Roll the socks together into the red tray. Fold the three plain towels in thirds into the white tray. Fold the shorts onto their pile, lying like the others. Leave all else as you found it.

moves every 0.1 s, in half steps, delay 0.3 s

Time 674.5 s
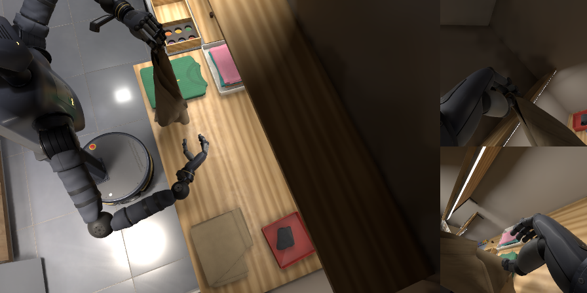C571 R494756342470513594595500530049t515515624i521579625m504579625r487579621l472581610e413755255 L466673388567556451465582545000t511447617i523445625m503440627r488449622l473447609e371673481

L498498501505512496500
L500498500506512495500
L500498500506512495500
L500498500505512496500r500501500
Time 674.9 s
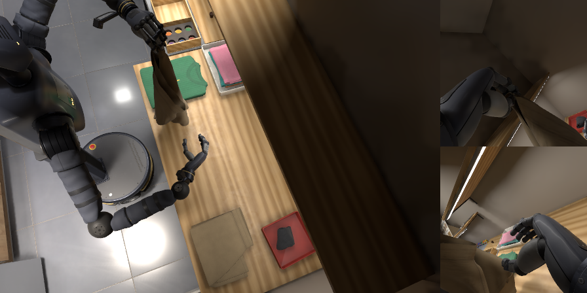C571 R494756342470513594595500530049t515515624i521579625m504579625r487579621l472581610e413755255 L466673389563556446473581552000t511447617i523445625m503440627r488449622l473447609e371672481

L501498502505512496500t509477486
L500498503505512496500
L498498501505512496500l500501500
L498500501505512496500
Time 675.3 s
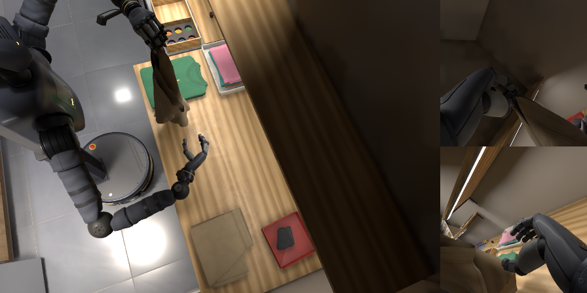C571 R494756342470513594595500530049t515515624i521579625m504579625r487579621l472581610e413755255 L466673388560556443481580557000t511447617i523445625m503440627r488450622l473447609e372671479

L500500500505512496500i496522490m502517492
L500498500505512496500
L498498501505512496500i496522489
L500498503505512496500i497523489r500501500
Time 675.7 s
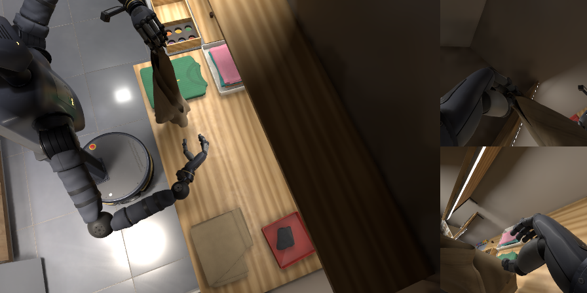C571 R494756342470513594595500530049t515515624i521579625m504579625r487579621l472581610e413755255 L466673388556556439488578562000t511447618i523445625m503439627r488450622l472448609e373671478

L498498501505512496500t509476485l500501500
L500498500506512495500
L501498502506512495500
L500498500505512496500m502518491
